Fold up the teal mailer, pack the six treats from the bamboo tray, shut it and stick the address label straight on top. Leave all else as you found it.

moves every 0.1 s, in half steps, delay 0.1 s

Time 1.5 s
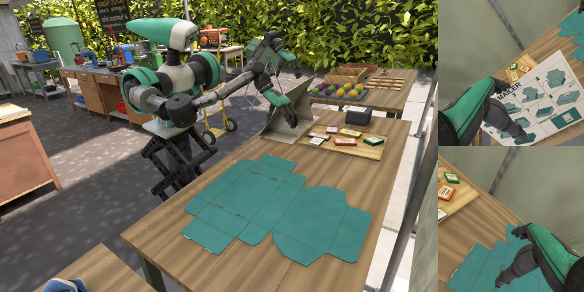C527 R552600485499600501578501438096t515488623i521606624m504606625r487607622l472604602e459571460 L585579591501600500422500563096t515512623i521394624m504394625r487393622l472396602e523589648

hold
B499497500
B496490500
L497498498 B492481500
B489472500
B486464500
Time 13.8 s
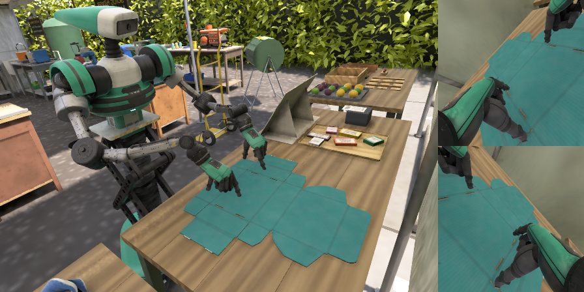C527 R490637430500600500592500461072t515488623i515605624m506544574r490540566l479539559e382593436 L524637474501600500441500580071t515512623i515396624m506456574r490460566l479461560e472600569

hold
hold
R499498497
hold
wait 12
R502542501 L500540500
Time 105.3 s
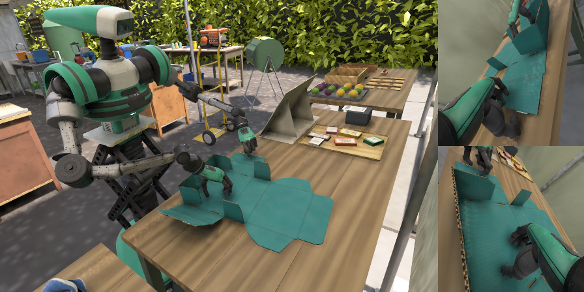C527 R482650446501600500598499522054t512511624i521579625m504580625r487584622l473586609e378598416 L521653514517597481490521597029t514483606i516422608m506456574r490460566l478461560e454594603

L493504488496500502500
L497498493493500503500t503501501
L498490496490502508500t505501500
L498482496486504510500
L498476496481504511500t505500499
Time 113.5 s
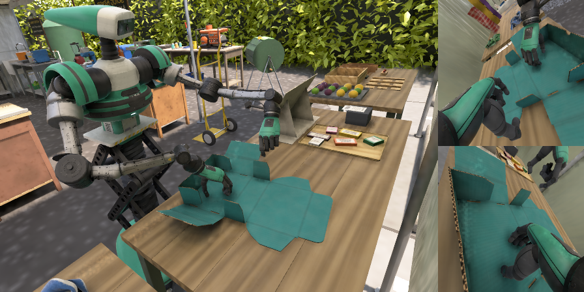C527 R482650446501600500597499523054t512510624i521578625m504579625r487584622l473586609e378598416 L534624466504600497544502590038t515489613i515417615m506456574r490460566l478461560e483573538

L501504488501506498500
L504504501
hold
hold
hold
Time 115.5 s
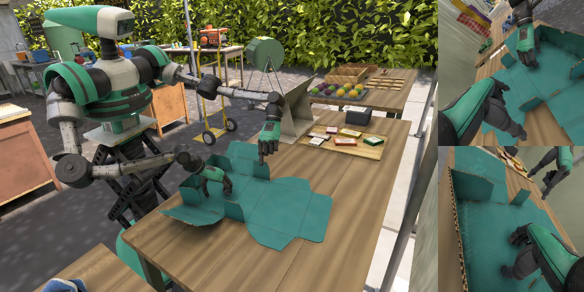C527 R482650446501600500597499523054t512510624i521578625m504579625r487584622l473586609e378598416 L534626464505600497549500587066t515509624i515402626m506456574r490460566l478461560e482572535

L503508499t500496501i500499500m500500501
L503508499498500499500t500488502i500506501m500500499r500500498l500500499
L504508498t500499500i500495499m499500500r499500500l499500500
L504506498t500500499i500497498r500500501l500500501
L502506497501500498500t500502498i500497498m500500501r500500501l500500501
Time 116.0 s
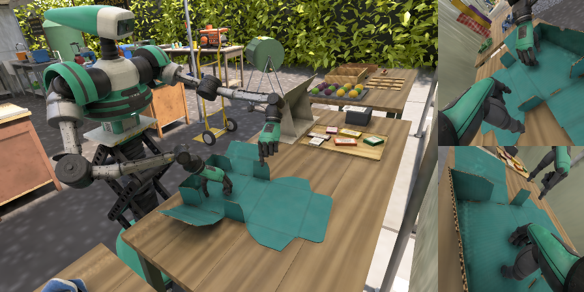C527 R482650446501600500597499523054t512510624i521578625m504579625r487584622l473586609e378598416 L534627464505600496549500587053t515499626i516407627m506456574r490460565l479461559e482572535

L501508498t500497499i500506499
L503508499
L506510499t500495500
L504510498498500499500t500495500
L502508497t500495500i500503500
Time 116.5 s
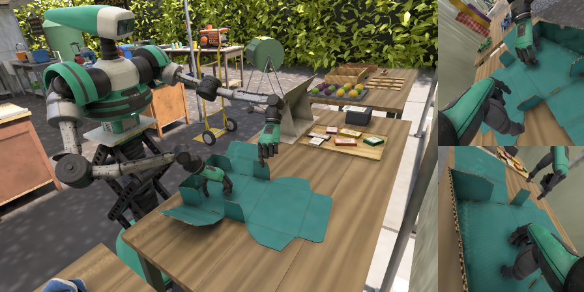C527 R482650446501600500597499523054t512510624i521578625m504579625r487584622l473586609e378598416 L534629463506600497549500587050t515498624i516410626m506456575r490460566l478461560e482573535

L503510499t500495500i500504500
L503510499t500495500
L504512498t500496500i500504500
L504514498500500500500t500496500i500504500
L503516499t500496500i500504500
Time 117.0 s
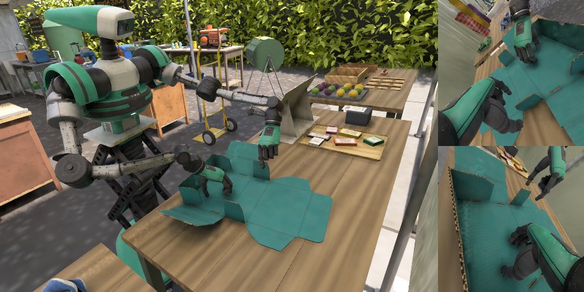C527 R482650446501600500597499523054t512510624i521578625m504579625r487584622l473586609e378598416 L535631463507600496549500587040t515491624i516415626m506456575r490460566l478461560e482573534

L503520499t500496500i500504500
L503522499t499496500i499504500
L504522498t500497500i500505500
L503524499t500496500i500505500
L504522498i500505500
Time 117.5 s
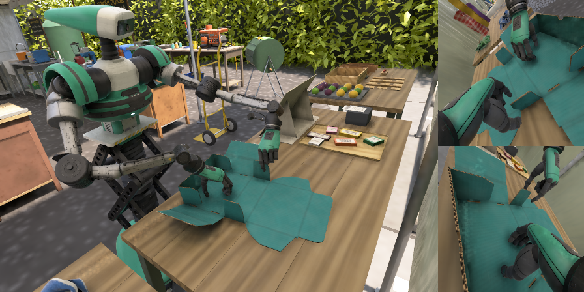C527 R482650446501600500597499523054t512510624i521578625m504579625r487584622l473586609e378598416 L535635464507600496549500587032t515485624i515421626m506456575r490460566l478461560e481573532

L504522498t500496500i500505500
L502516497t500496500i500505500
L503510499t500496500
Lt500496499i500505499
Lt501487497i501515496m500500497r500500498l501500498
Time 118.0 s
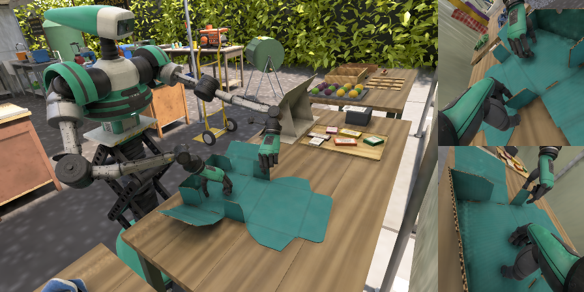C527 R482650446501600500597499523054t512510624i521578625m504579625r487584622l473586609e378598416 L534640463507600496549500587022t515480624i515428626m506456575r490460566l478461560e480571528

Lt500496500i500502500m500500499r500500499l501500500
Lt500494499i500506499l500500499
Lt501484496i502515495m500500498r500499498l500500498
Lt500499500i500502500m500500501r500500501l500500501
Lt501493499i501506499m500500499r500500499l500500499
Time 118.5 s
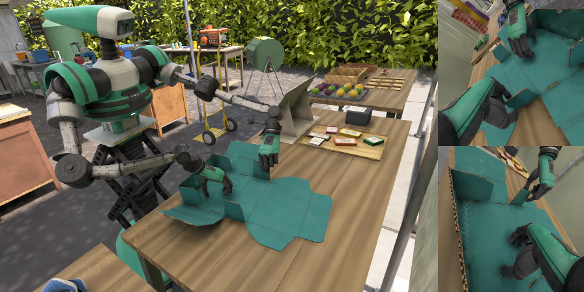C527 R482650446501600500597499523054t512510624i521578625m504579625r487584622l473586609e378598416 L535640463507600496549500587003t516467622i516442623m506456573r490460565l479461558e480571528

Lt499510503i498489504m500500502r500500502l500500502
Lt499506502i498494502l500500501
Lt500498500i500502500m500500501r499500500l501500500
Lt500498501i500501501m500500501r500500501l501500500
Lt500492498i501506498m500500499r500500499
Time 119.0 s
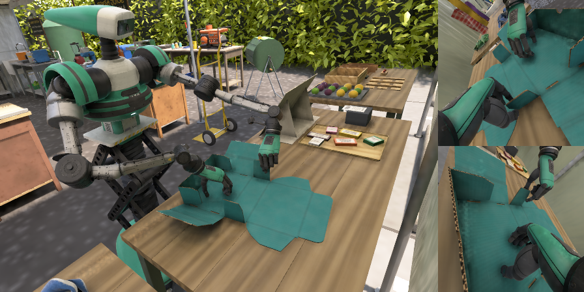C527 R482650446501600500597499523054t512510624i521578625m504579625r487584622l473586609e378598416 L535640463507600496549500587004t516467624i516441625m506457574r490460565l479461559e480571528

Lt502479493i504519492m500500497r500500498l500500498
Lt500496499i501505499m499500500r500500499l499500500
Lt501491497i501509497m500500499r500500499l500500499
Lt502478489i502523488m500500497r500500497l501499498
Lt504468482i505531480
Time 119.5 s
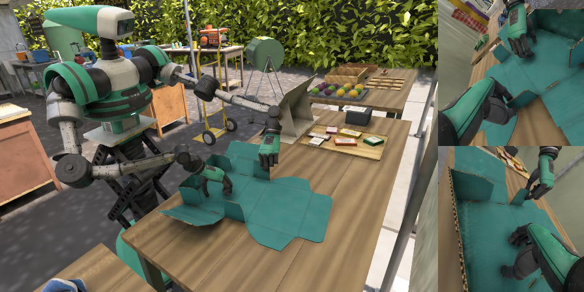C527 R482650446501600500597499523054t512510624i521578625m504579625r487584622l473586609e378598416 L535640463507600496549500587000t516461622i518447623m506456572r490460564l478461558e480571528

Lt504470484i505528482m500500497r500500497l501499498
Lt505469483i506530481m500500497r500500497l500500498
Lt505468482m500500497l500500498
Lm500500497r500499497l500500498
Li507530481m500500497r500499497l500499498
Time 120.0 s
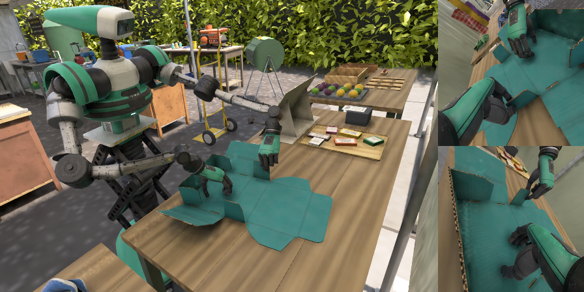C527 R482650446501600500597499523054t512510624i521578625m504579625r487584622l473586609e378598416 L534640463507600496549500587000t516459622i517448623m506456567r490460560l479460554e480571528

hold
Lm500499498r500499498l500499498
hold
L503498499498500496500
L495492504496500492500m500500499r499498499
L486486510495500489500
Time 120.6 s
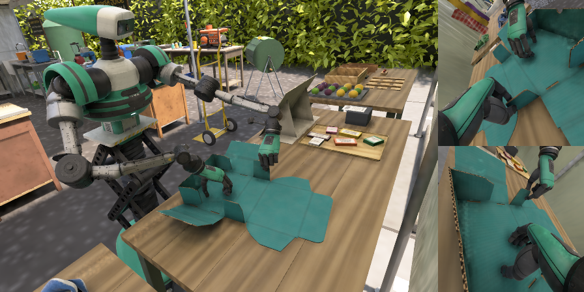C527 R482650446501600500597499523054t512510624i521578625m504579625r487584622l473586609e378598416 L534639463508600495549500587000t515459622i517448623m506455564r490458556l478458551e480574531

L479484513493500488500
L471482514491500484500e496542589
L463482519489500481500
L456482523487502479500
L453486524486502478500
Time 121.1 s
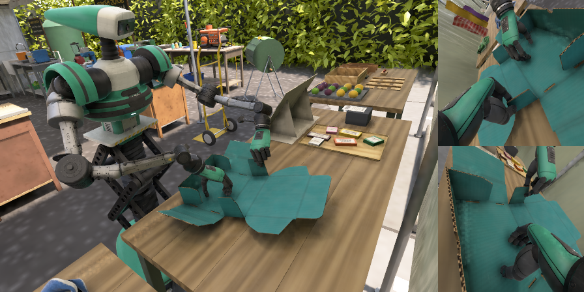C527 R483650446500600500597499523055t512509624i521578625m505579625r487584622l473586609e378598416 L529635467523597488549499587000t515459622i517448623m506455563r490457556l478458551e479588555

L451492523485500476500i507532479
L452500521483500472500
L452508521483502472500
L452514521483502472500
L455524520483502472500
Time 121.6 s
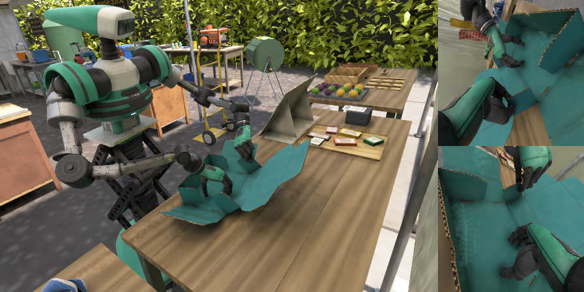C527 R483650446501600500597499523058t513507624i521579625m505580625r487584622l473586609e378598416 L518633473550582473549500587000t515458622i517447624m506455563r490457556l478458551e469595582

L458532520485502473500
L469530513491500482500t506470483
hold
hold
L500518500
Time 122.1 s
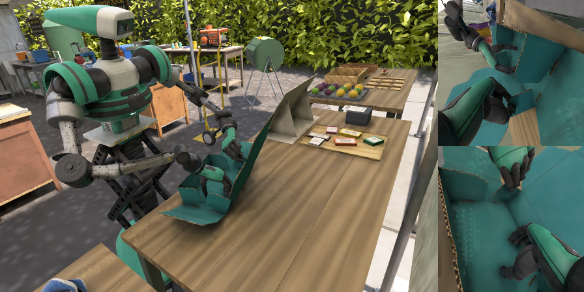C527 R482650446501600500597499523058t513508624i521580625m504581625r487584622l473586609e378598416 L511634477564568464549501587000t514458622i517447624m506455563r490457556l478458551e462597591

hold
L497518501
L492520504
L486522510
L485524512
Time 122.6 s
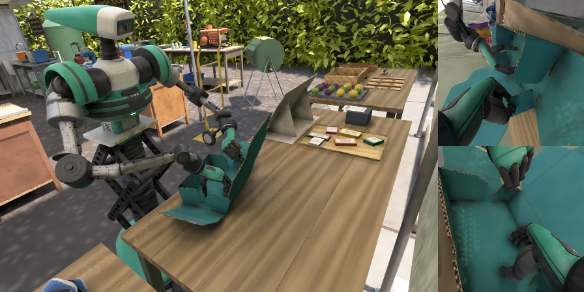C527 R482650446501600500597499523058t513508624i521580625m504581625r487584622l473586609e378598416 L510635477564568464549501587000t514458622i517447624m506455563r490457556l478458551e462597592

L485522512
L485520512
L487520508
L492522504
L498522503
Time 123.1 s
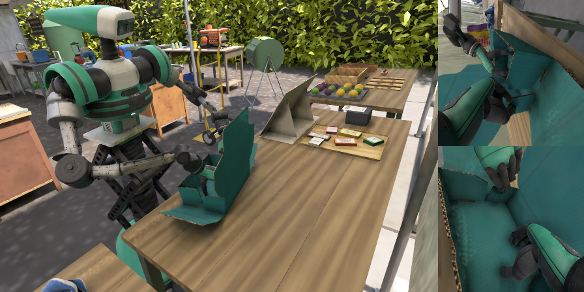C527 R482650446501600500597499523058t513508624i521580625m504581625r487584622l473586609e378598416 L506638480564568464549500587000t514458622i517447624m506455563r490457556l478458551e460597595

L499522502t507471484
hold
hold
hold
R496478495
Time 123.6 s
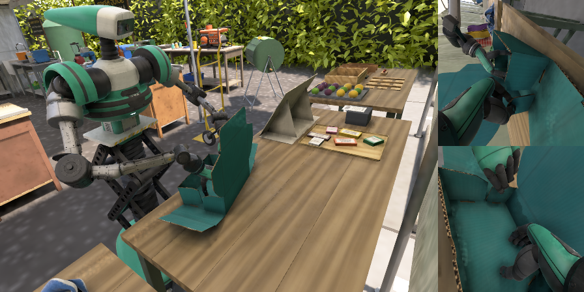C527 R482650446501600500597499523058t513508624i521580625m505581625r487584622l473586609e378598416 L506638480564568464549501587000t514458621i517447624m506455563r490457556l478458551e460597595

R493436496
R494410494502494497500t501500500i500501500m500501500e494470469
R490416491504484493500
R483432482505476489500
R482448476507472486500
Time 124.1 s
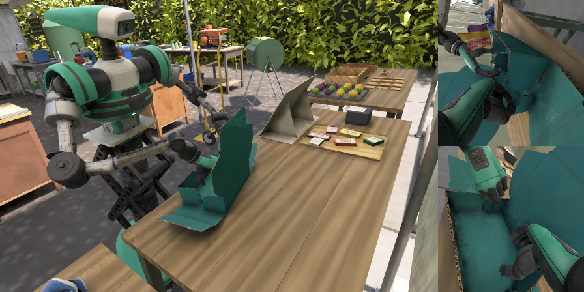C527 R480634445503600501596497528057t515511624i521582625m504583626r487584622l473586609e376593410 L506638480564568464549501587000t514458622i517447624m506455563r490457556l478458551e460597595

R481456475509470487500
R479458474507468486500 Lt509471484i508533478
R479460467504468483500
R476468457500470483500i500501500
R472478445493474481500
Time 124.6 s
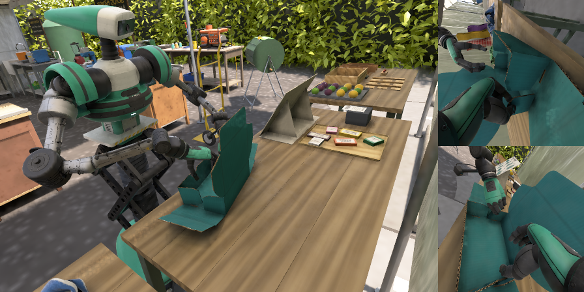C527 R474620437518598509581480555058t515510624i521582625m504583625r487584622l473586609e364585403 L506638480564568464549501587000t514458622i517447624m506455563r490457556l478458551e460597595

R469486435489476481500
R467492432486476478500
R467494432486476478500
R467492432485476480500
R467492432483476479500t500499500i500501500m500501500r500501500l500501500
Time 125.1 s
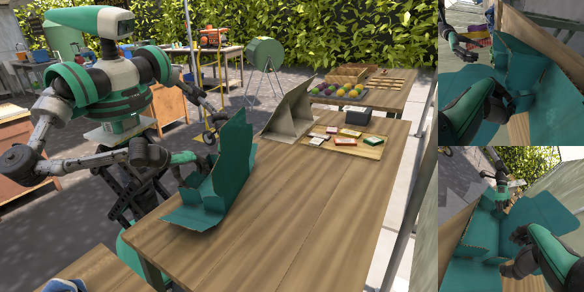C527 R465616419536593503562473574058t515510624i521583625m504583625r487584622l473586609e351579401 L506638480564568464549501587000t514458622i517447624m506455563r490457556l478458551e460597595

R468492430484478477500
R468492430485478480500
R468494430485476480500
R466500429486476478500t500499500i500501500m500501500l500501500
R464516425487478479500e486498503
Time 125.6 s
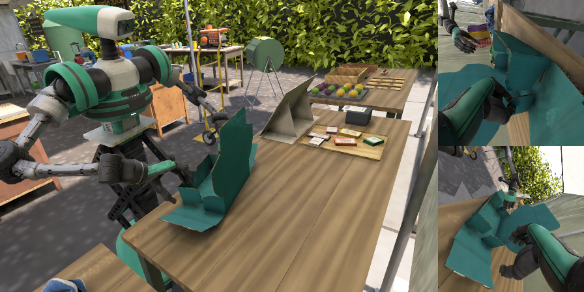C527 R456614400555584500538475589060t515510624i521584625m504584625r487585622l472587609e343577401 L506638480564568464549501587000t514458622i517447624m506455563r490457556l478458551e460597595

R462536424492480480500r500501500
R463558429500484483500
R464578439503488488500t500499500i500501500m500501500r500501500
R466586443507492490500
R470580448506492492500
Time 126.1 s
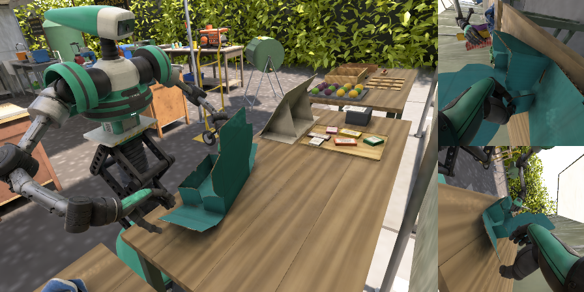C527 R446625383568574506521473594061t515509624i521585625m504585625r487585622l472588609e345582403 L506638480564568464549501587000t514458622i517447624m506455563r490457556l478458551e460597595

R481552471502494497500
R497520491
hold
hold
hold
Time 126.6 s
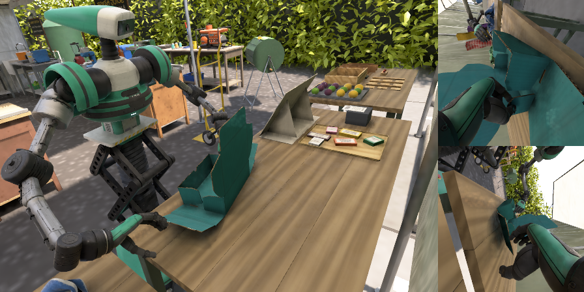C527 R442635377570570510516470594063t515508624i521585625m504586625r487586622l472588609e352586405 L506638480564568464549501587000t514458622i517447624m506455563r490457556l478458551e460597595

hold
R507520514502498497500t500503500i500498500m500499500r500498500l500498500
R515534532503496495500t501511499i500494500m500497499r500495500l500495500
R520538542503496495500t500504500i500495500m500495500
R523530544505494496500t501512499i500493500e509516511
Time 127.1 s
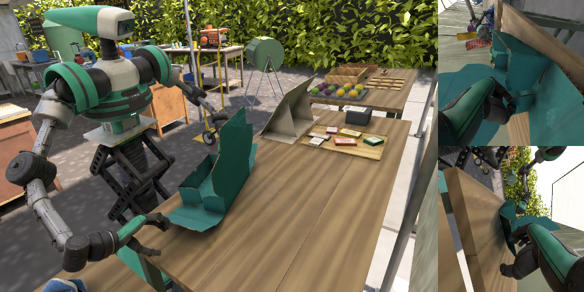C527 R443640381572569512514468594053t515515624i521582625m504584625r487582622l472584609e353589406 L506638480564568464549501587000t514458622i517447624m506455563r490457556l478458551e460597595

R528512548508492498500t500498500i500499500e514510507 Lt509472485
R536494551512492501500i500501500
R541484547517488500500t499494501i500505501m500504501
R541476540521482497500m500504501r500501500l500501500
R542474531526480498500m500505501
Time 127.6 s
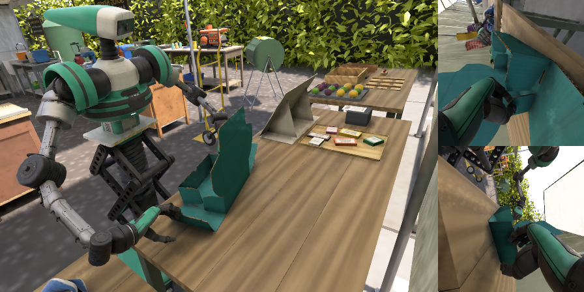C527 R451639394572564527505457590052t515513624i521581626m504578625r487581622l472583609e358592408 L506638480564568464549501587000t515458622i517447623m506455563r490457556l478458551e459597595

R541474528527480496500t500498500i500501500m501506501r500502500l500502500
R544472527527480499500
R548470530525482502500t500497500i500502500m501504500r500503500l500502500
R551470532522488507500t500497500i500503500m500504500r500503500l500503500
R548474532515494513500t500497500m500504500r500503500
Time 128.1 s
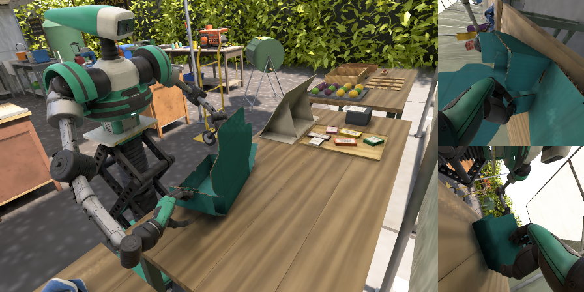C527 R462631403566553553489437577059t515511625i521583626m505585626r487584622l472586609e381591410 L506638480564568464549501587000t515458622i517447623m506455563r490457556l478458551e459597595

R539482531510496514500t500496500i500505499m499505499r500504500l501503500
R532488531507498514500m499501499l500503500
R526492532507500514500t500495500i500508500m500502500r500505500l500504499
R521494533505502513500i499507500m500501500
R513498521i499506500l500502499
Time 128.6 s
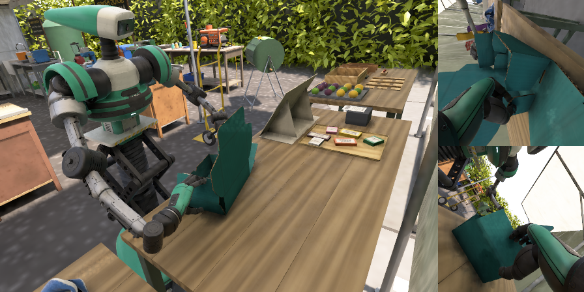C527 R471627413557556560497428570072t515504625i521591626m504591625r487591622l472592608e388591413 L506638480564568464549501587000t515458622i517447623m506455563r490457556l478458551e460597595

Ri500504499l500501500
R503500499502500501500l501499500
Rl501500500
R502502501i500501500l500501500
R502502504i500499500r500499500l499500500
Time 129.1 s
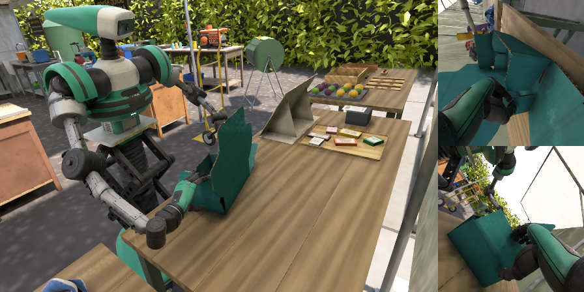C527 R472626414556556561498428569074t515503625i521594625m504591625r487591622l473592608e387591414 L506638480564568464549501587000t515458622i517447623m506455563r490457556l478458551e460597595

R508508520501500503500t500505500i500495501m500498500e490506501
R516514540501500506500t501512500i500491501m500496500r500498500l500498501
R519518551500500507500t501523499i500486501m500493500r500498500
R519518551497502508500t501523497i500485499m500492499r500496500l500499500
R517518543493504510500t500492500i501499500m500499500
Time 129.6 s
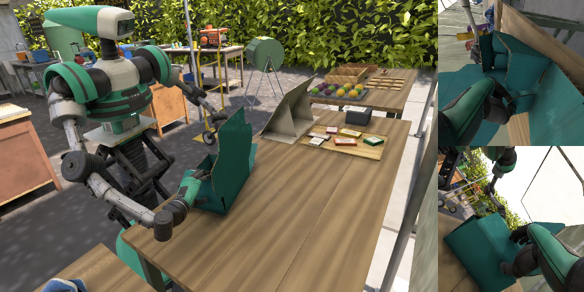C527 R475629422554558561501427569051t515519624i520584626m504585625r487589622l472590609e385594415 L506638480564568464549501587000t515458622i517447623m506455563r490457556l478458551e460597595

R515516534488506511500t500487500i501502499m500499500r500495500l500497500
R513514521482508509500t500484501i501504500l500498500
R509512511479508510500t500496500i500498500m500498500
R507512504476510510500t501507500i500496500m500499500r500494500l500494500
R507512504474512509500t501512499i500494500m500499500
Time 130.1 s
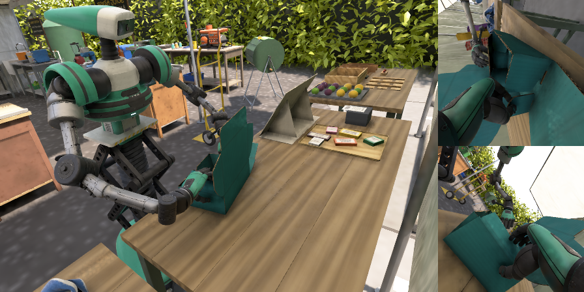C527 R477633428551571548512439578060t515508624i521584625m504583625r487583622l473586609e379597415 L506638480564568464549501587000t515458622i517447623m506455563r490457556l478458551e460597595

R506512502472512510500t501509499i500495500e470488480
R506512502468512508500t501507500i500494500m500499500r500497500l500498500
R507512504467514506500t501506500i500494500m500498500l500498500
R505512503466514504500i500493500m500498500r500497500l500498500
R503514502467514499500t500504500m500498500l500498500
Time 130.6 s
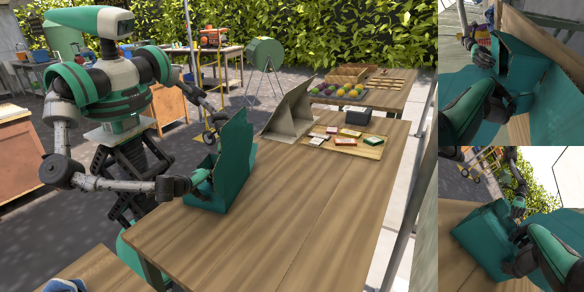C527 R478636428549585519526465590049t515517624i521580625m504581625r487577622l473579609e371594410 L506638480564568464549501587000t515458622i517447623m506455563r490457556l478458551e460597595

R503514502468514498500t500505500i500494500m500497500r500497500l500497500
R503514502467514495500i500495500l500497500
R503514499468514490500t500505500i500495500m500497500r500497500l500497500 Li508533477
R501518498470514484500t500505499i500495499m500497500r500497500l500497500
R502522497473512479500
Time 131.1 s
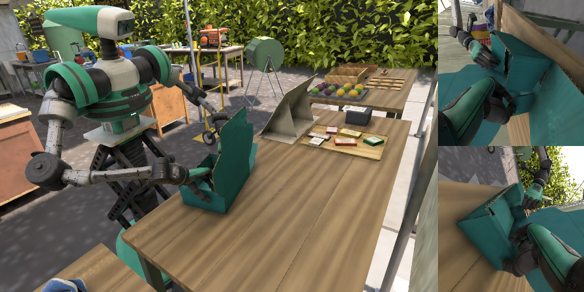C527 R478639428555582484538493592040t515521624i521576625m504576625r487572622l473574609e362591407 L506638480564568464549501587000t515459622i517447623m506455563r490457556l478458551e460597595

R502524494475508476500
R500526493478506475500i500494500
R500524493486504486500t501502500
R501518491
hold
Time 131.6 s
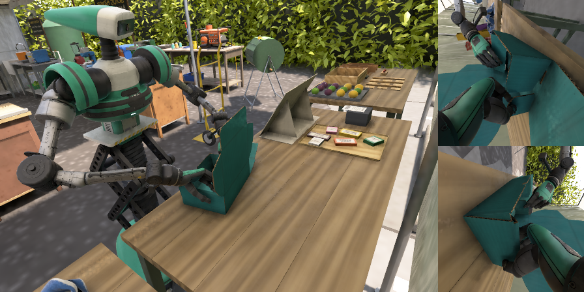C527 R479640428567568470542499591041t514521624i519578625m504575625r487571622l473573609e357593409 L506638480564568464549501587000t515459622i517447623m506455563r490457556l478458551e460597595

Rt501503500
R501518488
R501526481498502503500
R500532476
R501530477t501503499i502493500
R502528479
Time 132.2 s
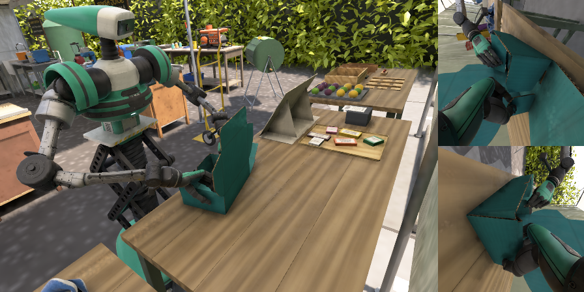C527 R478641427568567470542497591040t515524624i518581625m504575625r487571622l473573609e356593409 L506638480564568464549501587000t515459622i517448623m506455563r490457556l478458551e460597595

hold
hold
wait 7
R501524484
R502524487
R503522488
